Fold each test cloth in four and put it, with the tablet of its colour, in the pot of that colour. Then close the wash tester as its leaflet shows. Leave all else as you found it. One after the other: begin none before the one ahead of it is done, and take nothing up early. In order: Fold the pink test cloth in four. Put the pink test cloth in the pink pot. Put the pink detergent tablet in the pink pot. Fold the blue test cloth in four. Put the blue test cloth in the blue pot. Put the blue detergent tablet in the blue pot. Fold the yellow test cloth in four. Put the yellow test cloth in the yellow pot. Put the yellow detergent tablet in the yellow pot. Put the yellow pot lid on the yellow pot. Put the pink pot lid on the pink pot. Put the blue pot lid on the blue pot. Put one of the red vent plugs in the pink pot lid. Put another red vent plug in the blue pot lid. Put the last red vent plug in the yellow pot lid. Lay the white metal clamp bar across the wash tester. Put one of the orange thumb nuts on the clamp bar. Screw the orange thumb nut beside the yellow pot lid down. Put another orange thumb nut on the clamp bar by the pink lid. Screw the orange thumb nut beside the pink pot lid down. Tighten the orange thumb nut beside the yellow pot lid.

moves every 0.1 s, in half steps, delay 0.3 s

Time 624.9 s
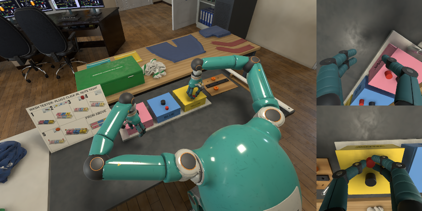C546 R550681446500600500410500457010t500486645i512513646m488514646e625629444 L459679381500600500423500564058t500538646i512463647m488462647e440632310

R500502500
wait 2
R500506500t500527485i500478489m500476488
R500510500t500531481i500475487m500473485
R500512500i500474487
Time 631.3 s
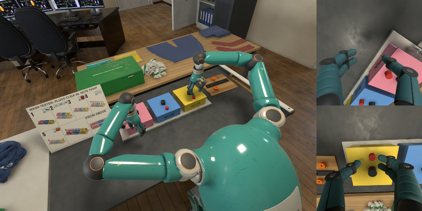C546 R553671446500600500410500457040t500471646i512528647m488528647e626625443 L459679381500600500423500564058t500538646i512463647m488462647e439631310

B500526500
B500530500
B500531499
B500531499
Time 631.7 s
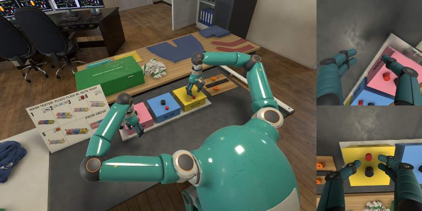C546 R547671443500600500410499457040t500471646i512528647m488528647e620625439 L454679378500600500423500564058t500538646i512463647m488462647e433631306

B500528500
B500523500
B500516500
B500508500
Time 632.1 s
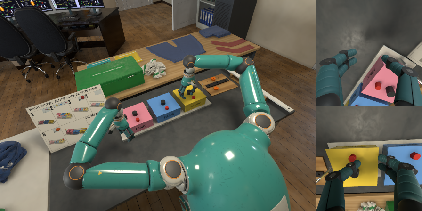C546 R535671437500600500409500458040t500471646i512528647m488528647e608625434 L441679373500600500423500564058t500538646i512463647m488462647e421631301

hold
hold
hold
hold
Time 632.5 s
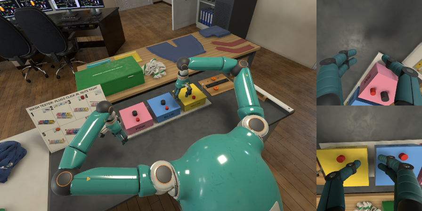C546 R529671434500600500409500457040t500471646i512528647m488528647e603625432 L436679370501600500423500564058t500538646i512463647m488462647e417631299

hold
hold
hold
hold
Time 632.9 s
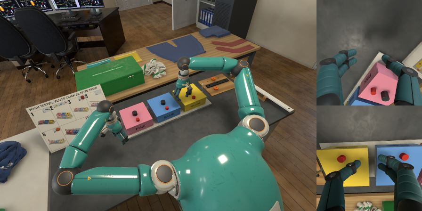C546 R530671435500600500409500457040t500471646i512528647m488528647e604625432 L436679370500600500423500564058t500538646i512463647m488462647e417631299

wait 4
R508498504 L500500502500504500500
R518498509 L500498502500508500500t500499500i500501500m500501500
R535496516 L500496506500514500500
R551494522502500500500t500499500 L500494508500522500500
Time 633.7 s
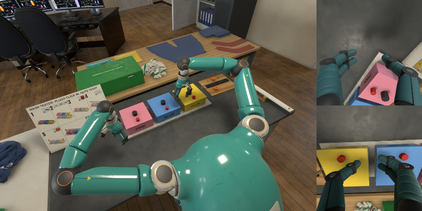C546 R530671435500600500409500458040t500471646i512528647m488528647e604625432 L436679370500600500424500565058t500538646i512463647m488462647e417631299

R565494527 L500492510500528500500t500494499i500504500m500504500
R573494531 L499490512500532500500t500497500i500503500m500503500
R574494534502500500500e567502483 L497490514500532500500t500494499i500505499m500505499
R574494534i500501500 L497492514500532500500t500499500i500502500m500502500
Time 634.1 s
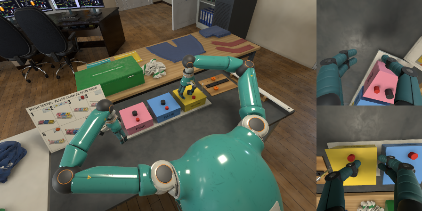C546 R541670440499600501409500458041t500471646i512528647m488528647e614626431 L436678372500600500435500576055t500537645i512464647m488464647e417631301

R575494532502500500500 L497494512500532500500t500495500i500504500m500504500
R575496532 L499494512500534500500t500500501i500499500m500499500
R575496532502498500500 L499492514500534500500t500496500i500503500m500503500
R577498532t500499500m500501500 L499492514500532500500t500500501i500500501m500500501
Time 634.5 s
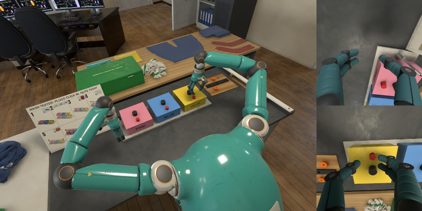C546 R557668447499600502409500458041t500470646i512529647m488528647e628628427 L436676375501600500455501589047t500532645i512468646m488468646e417631304

R577498532502500500500 L497494512500532500500t500496499i500503500m500503500
R574500534i500501500 L497496512502532502500t500500499i500502500
R575502532502500500500e543502470 L499496514502532502500t500501500
R577502532t500499500m500501500 L499496514500532500500t500501500i500501500m500501500e503492516
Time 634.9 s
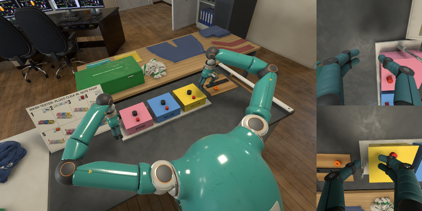C546 R574668454498600503410500457042t500470646i512529647m488529647e640630422 L435674377501600500479501598043t500530646i512469647m488469647e417631307

R579500532502500500500 L497496514500532500500t500495499i500504499m500504499
R579502532502500500500i500501500 L497496514500534500500t500498500i500503500m500503500
R579504530502500500500 L499498514500534500500t500495499i500504499m500504499
R579504530t500499500m500501500 L499496514500532500500t500500501i500501501m500501501
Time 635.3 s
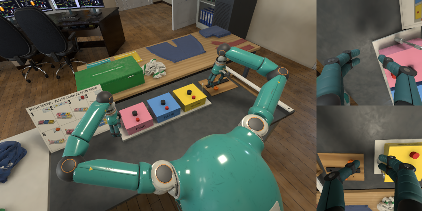C546 R590668461498600504410500457044t500469646i512530647m488530647e649631415 L435673381500600500504500600040t500529645i512472646m488471646e417630310

R577504530502500500500 L499496514500532500500t500495499i500504499m500503499
R577504530t500499500i500501500 L499498514500532500500t500500501i500501501m500501501
R577504530504500500500 L497498514500532500500t500495499i500504499m500504499
R577506530t500499500i500501500m500501500 L497498514500532500500t500501501i500500501m500501501
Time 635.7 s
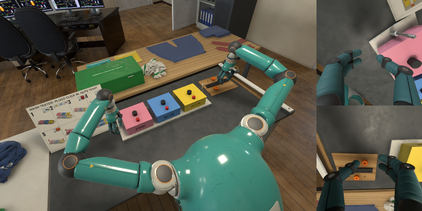C546 R607669467497600505410499457045t500468646i512530647m488530647e655633410 L435673384500600500529500596033t500525645i512475646m488474646e417630313

R577506530 L499498514500532500500
R575506530t500499500i500501500m500501500 L499498516500532500500t500502501m500499501
R575508528502502500500 L499498516500534500500t500500501i500501500m500501500
R573510527t500499500i500501500m500501500 L499498514500534500500t500499500
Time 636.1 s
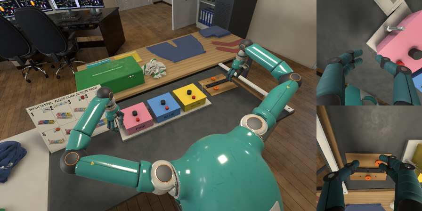C546 R624670474496600506410499457046t500468646i512531647m488531647e659634407 L434672387500600500551500586030t500524645i512476647m488476647e417630316

R571514527502500498500 L499498514502532500500t500495499i500505499m500505499
R569520527i500501500m500501500 L499498514502532500500t500498500i500503500m500502500e504494510
R569530525 L499500514500532500500t500494498i500504499m500504499
R567538525 L499500516500532500500t500501500i500499500m500499500
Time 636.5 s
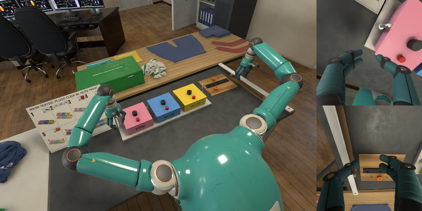C546 R640672480496600507410499457048t500467646i512532647m488532647e659635406 L434672390500600500571500570028t500523646i512478647m488478647e418631319

R561540523 L499500514500530500500t500501500i500500501m500501500
R551536518t500499500m500501500 L499498512500524500500t500502501i500500501
R535526514 L500500508500516500500
R522516509 L500500504500510500500
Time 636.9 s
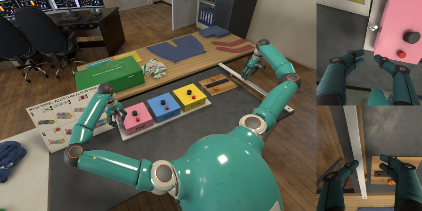C546 R655680486496600507410500457049t500467646i512532647m488532647e658636408 L434672393500600500586500551024t500521645i512479647m488480646e418630322

L500500502500506500500
R502500500
hold
hold
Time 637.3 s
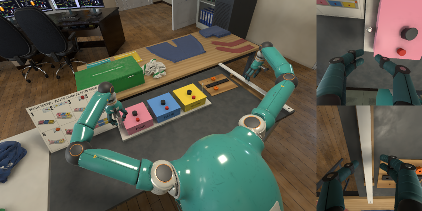C546 R660684488496600507410500457050t500466646i512532647m488533647e657637410 L434671394500600500590500543024t500522646i512480647m488480646e418630324

hold
R500506502
R502516506t500501500m500499500
R504528510
R506536510i500499500
R506542506t500505499i500496499m500496499
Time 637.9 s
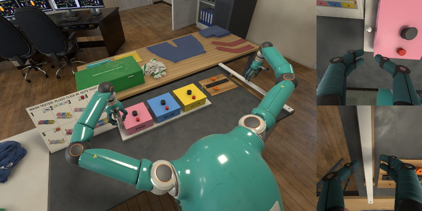C546 R660685488496600508410500457050t500466646i512532647m488533647e657638410 L434671394500600500590500543024t500522646i512480647m488480646e418630324

R502540502t500502500i500498500m500498500
R500530502t500506499i500495499m500494499
R500520500t500499500i500500501m500500501
Rt500499500m500501500
